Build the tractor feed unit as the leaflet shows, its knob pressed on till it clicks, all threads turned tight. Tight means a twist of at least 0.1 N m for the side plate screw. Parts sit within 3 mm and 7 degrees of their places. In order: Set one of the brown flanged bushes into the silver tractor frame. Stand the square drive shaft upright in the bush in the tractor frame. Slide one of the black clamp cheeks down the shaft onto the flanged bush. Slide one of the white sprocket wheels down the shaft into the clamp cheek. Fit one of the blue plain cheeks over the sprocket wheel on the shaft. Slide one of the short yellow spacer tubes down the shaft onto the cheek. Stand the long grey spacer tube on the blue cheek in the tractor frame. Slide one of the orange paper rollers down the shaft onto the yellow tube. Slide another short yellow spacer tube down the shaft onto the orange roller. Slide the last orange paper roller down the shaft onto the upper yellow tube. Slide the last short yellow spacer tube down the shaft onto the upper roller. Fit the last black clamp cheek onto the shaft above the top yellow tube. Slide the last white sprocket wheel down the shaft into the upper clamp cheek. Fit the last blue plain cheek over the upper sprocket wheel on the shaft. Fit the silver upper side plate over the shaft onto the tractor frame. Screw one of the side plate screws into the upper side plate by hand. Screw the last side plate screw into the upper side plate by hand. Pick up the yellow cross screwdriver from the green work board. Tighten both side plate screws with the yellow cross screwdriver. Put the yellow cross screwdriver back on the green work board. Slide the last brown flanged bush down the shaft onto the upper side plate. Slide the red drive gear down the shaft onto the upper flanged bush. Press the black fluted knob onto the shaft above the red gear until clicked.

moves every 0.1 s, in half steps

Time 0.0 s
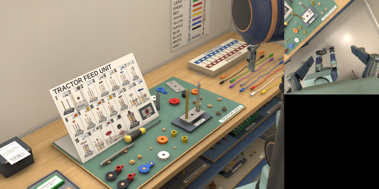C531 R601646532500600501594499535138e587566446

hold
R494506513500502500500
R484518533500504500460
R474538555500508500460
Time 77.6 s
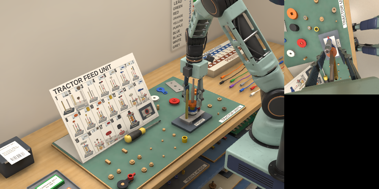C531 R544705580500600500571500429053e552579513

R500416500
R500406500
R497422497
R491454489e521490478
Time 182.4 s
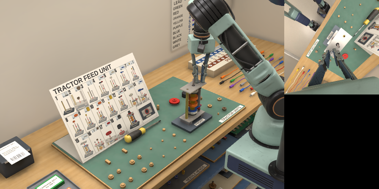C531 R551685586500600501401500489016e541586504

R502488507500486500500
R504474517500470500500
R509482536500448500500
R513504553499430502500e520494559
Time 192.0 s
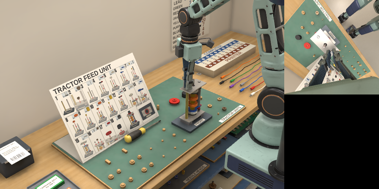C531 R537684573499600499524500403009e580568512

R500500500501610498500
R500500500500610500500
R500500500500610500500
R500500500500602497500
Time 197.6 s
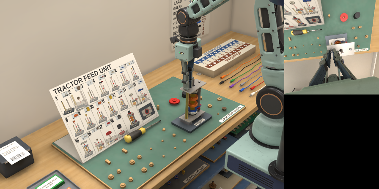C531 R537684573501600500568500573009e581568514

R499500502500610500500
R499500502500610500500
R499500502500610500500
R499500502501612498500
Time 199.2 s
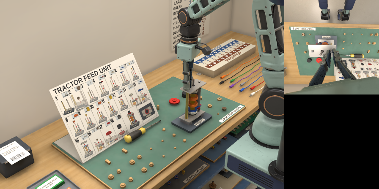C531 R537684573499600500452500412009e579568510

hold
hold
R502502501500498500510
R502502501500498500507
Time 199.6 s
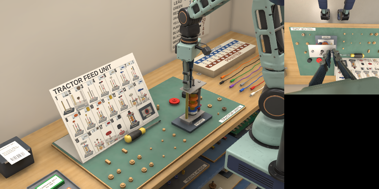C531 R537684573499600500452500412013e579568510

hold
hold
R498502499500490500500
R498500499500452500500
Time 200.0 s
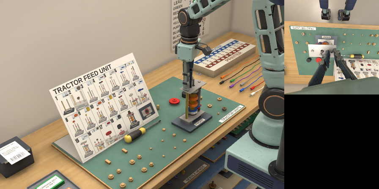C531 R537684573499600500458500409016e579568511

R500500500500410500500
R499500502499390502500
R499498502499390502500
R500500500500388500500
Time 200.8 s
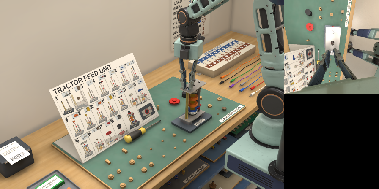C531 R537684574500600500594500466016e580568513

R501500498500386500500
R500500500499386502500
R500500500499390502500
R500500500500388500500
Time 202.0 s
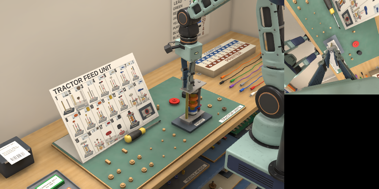C531 R537684573500600501441499581016e583568515

R500500500500390500500
R500500500500386500500
R500500500500394500500
R500500500500436500500
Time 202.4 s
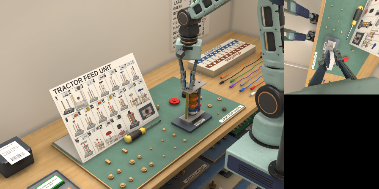C531 R537684573500600501401500516016e585568515

R500500500500476500500
hold
hold
R500500500500502500484
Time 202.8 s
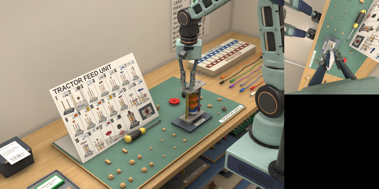C531 R537684573500600501401500512016e585568515

hold
hold
hold
hold
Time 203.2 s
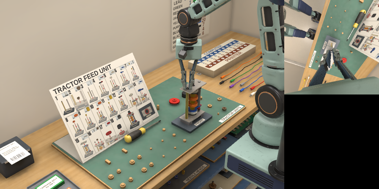C531 R537684573500600501401500512009e585568515

hold
R500500500500506500500
R500500500500546500500
R500500500500588500500
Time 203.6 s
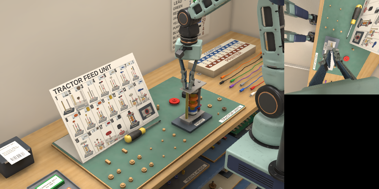C531 R537684573500600501406500535009e584568515

R500500500500606500500
R500500500500610500500
R500500500500612500500
R500500500498612499500
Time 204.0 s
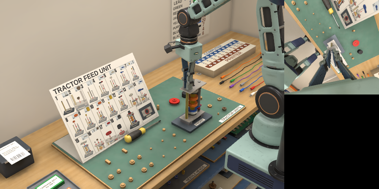C531 R537684573500600501462499593009e584568514

R500500500498612499500
R500500500500610500500
R500500500500608500500
R500500500500608497500
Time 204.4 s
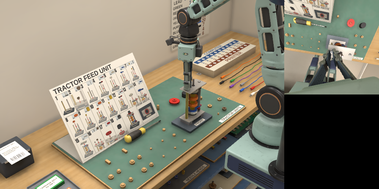C531 R537684573501600500543500590009e582568514

R500500500500610497500
R500500500500610500500
R500500500500610500500
R500500500500610500500
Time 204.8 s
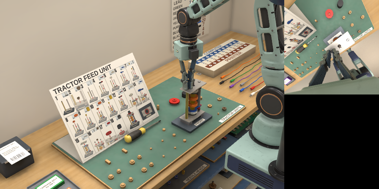C531 R537684573500600499596500529009e581568514

R500500500500610500500
R500500500501610498500
R500500500500612497500
R500500500500608500500
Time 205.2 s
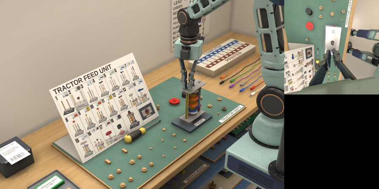C531 R537684573500600499586500448009e580568513

R500500500500612500500
R499500502500610500500
R499500502498608499500
R500500500498608499500e489500491
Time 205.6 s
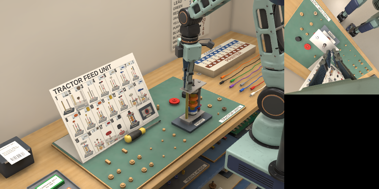C531 R537684573498600499520499402009e580568512

R500500500501608498500
R500500500501602498500
R500500500500564500500
hold
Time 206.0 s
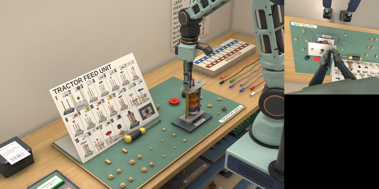C531 R537684573498600501461500408009e579568510

hold
hold
R500500500500500500510
R500500500500500500507
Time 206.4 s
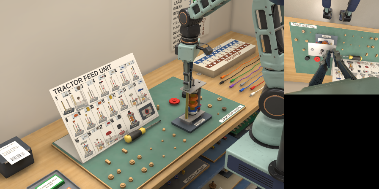C531 R537684573499600501461500408016e579568510

hold
hold
R500500500500474500500
R500500500500426500500
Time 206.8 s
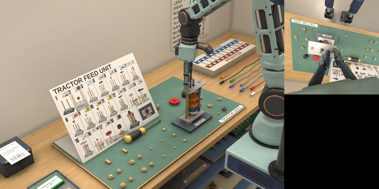C531 R537684573499600500476500403016e579568510

R500500500500392500500
R500500500500382500500
R499500502499382502500
R499500502499382502500
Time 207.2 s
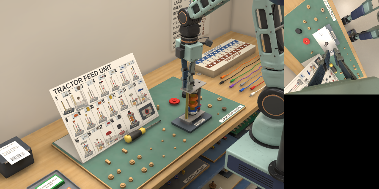C531 R537684573499600499559500419016e579568512

R500500500500382500500
R501500498502380501500
R500500500500382503500
R500500500500382500500
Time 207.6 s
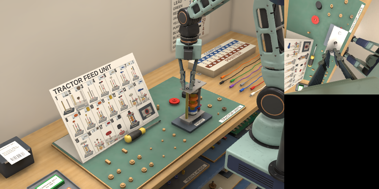C531 R537684573499600499600501496016e580568513

R500500500500382500500
R501500498500380500500
R501500498500382500500
R500500500500380500500
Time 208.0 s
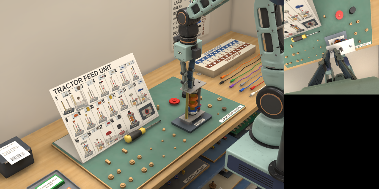C531 R537684573501600500566500576016e581568514

R500500500499380502500
R500500500499380502500
R500500500502382501500
R500500500502380501500
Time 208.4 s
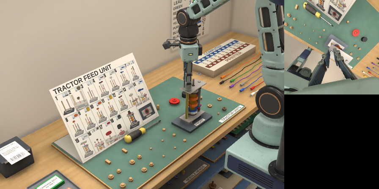C531 R537684573501600501481500598016e582568514

R500500500500380500500
R500500500500382500500
R500500500500382500500
R500500500499382502500
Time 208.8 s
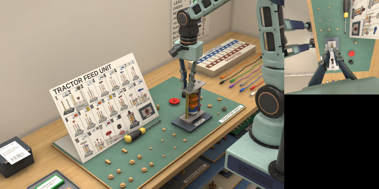C531 R537684573500600501411500546016e584568515

R500500500499410502500
R502500501502456501500
R500500500
R500500500500500500500
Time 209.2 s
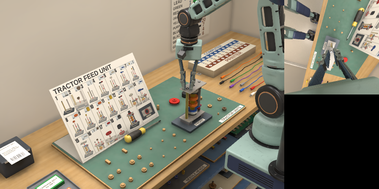C531 R537684573500600501402499517016e585568515

hold
R500500500500500500484
hold
hold
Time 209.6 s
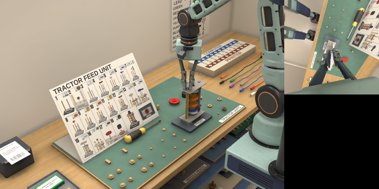C531 R537684573500600501402499517010e585568515

hold
hold
hold
R500500500500526500500
R500500500500570500500
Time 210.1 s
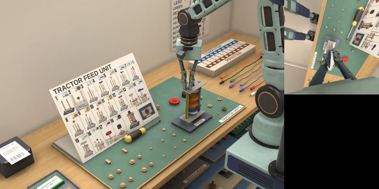C531 R537684573500600501403499525009e584568515

R500500500500600500500
R500500500498610499500
R500500500498608499500
R500500500500610497500
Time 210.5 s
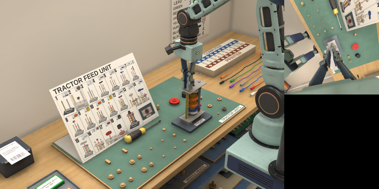C531 R537684573500600501449500586009e583568515

R500500500501612498500
R500500500501610498500
R500500500500610500500
R500500500500610500500
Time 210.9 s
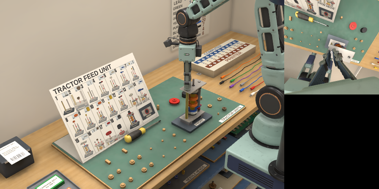C531 R537685573501600500530500596009e582568514

R500500500500610500500
R500500500498610499500
R500500500498610499500
R500500500500612497500
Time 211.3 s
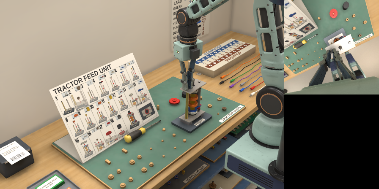C531 R537685573501600498591500542009e581568514

R500500500501612498500
R500500500501612498500
R500500500501610498500
R500500500500610500500
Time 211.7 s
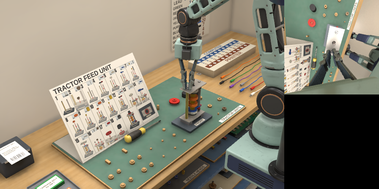C531 R537685573500600498592499461009e580568513

R500500500500610500500
R500500500500612497500
R500500500500610497500
R500500500500612500500
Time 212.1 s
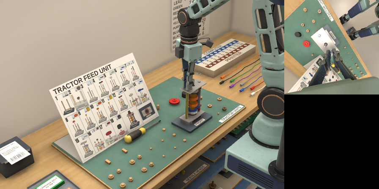C531 R537685573499600499533499405010e579568512

R500500500500610500500
R500502500501610498500
R500500500501584498500
R500500500500540500500
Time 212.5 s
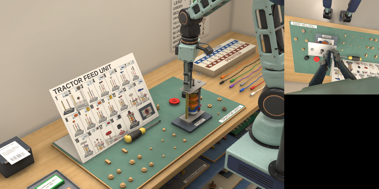C531 R537685573498600500459499409009e579568511

hold
hold
R500500500500500500510
R500500500500500500506
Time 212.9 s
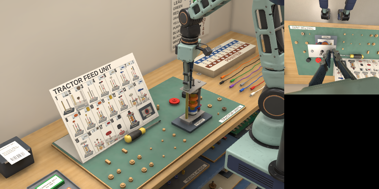C531 R537685573498600500454499411010e579568511

hold
hold
R500500500500492500500
R500500500500456500500
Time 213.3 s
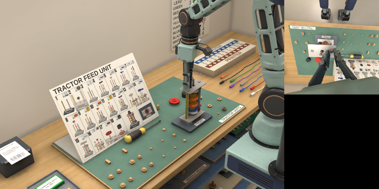C531 R537685573498600500457499410016e579568511

R499500502500416500500
R499500502500394500500
R500500500499392502500
R500500500499390502500
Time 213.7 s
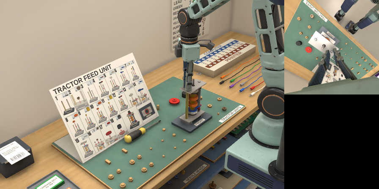C531 R537685573499600499527499404016e579568512

R500500500500394500500
R498500499500394500500
R500500500499392502500
R500500500499390502500
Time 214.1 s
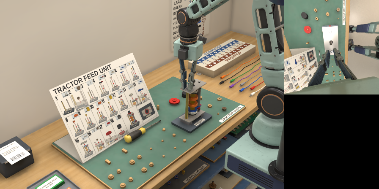C531 R537685573500600498589499454016e580569514

R500500500500394503500
R498500499500392503500
R500500500500394500500
R500500500500392500500
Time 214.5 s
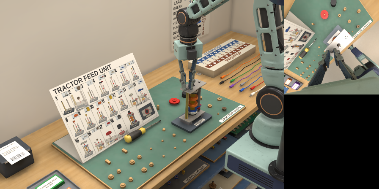C531 R537685573501600499595500533016e581568514

R500500500500394500500
R501500498499390502500
R501500498499392502500
R500500500500392500500
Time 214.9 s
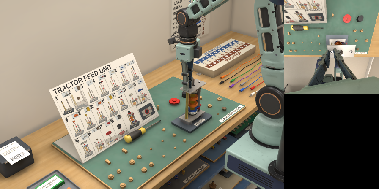C531 R537685573501600499542500591016e582568515

R500500500502392501500
R500500500499392502500
R500500500499400502500
R500502500500436500500
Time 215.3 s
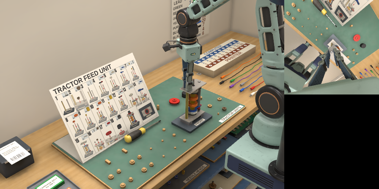C531 R537685573501600500464500593016e583568515

hold
R500500500
hold
R500500500500500500484
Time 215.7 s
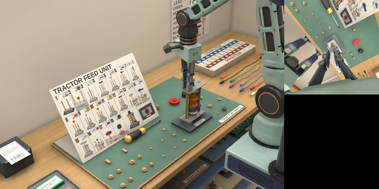C531 R537685573501600501455500589016e583568515

hold
hold
hold
R500500500500508500500
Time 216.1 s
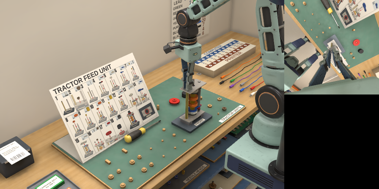C531 R537685573501600501456500590009e583568515

R500500500500548500500
R500500500500590500500
R500500500500608500500
R500500500500612500500
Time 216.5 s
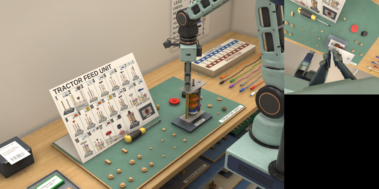C531 R537685573501600500520500598009e582568515

R500500500500614500500
R500500500498612499500
R500500500498612499500
R500500500501612498500
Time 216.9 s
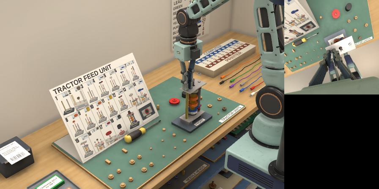C531 R537685573501600499587500550009e581568515

R500500500501612498500
R500500500500614500500e489500491
R500500500500614500500
R500500500500612500500
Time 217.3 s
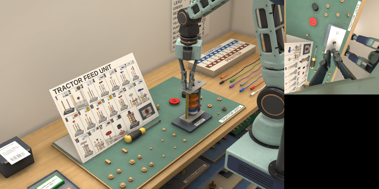C531 R537685573499600499594500466009e580568513

R500500500500612500500
R500500500498612499500
R500500500498612499500
R500500500501612498500
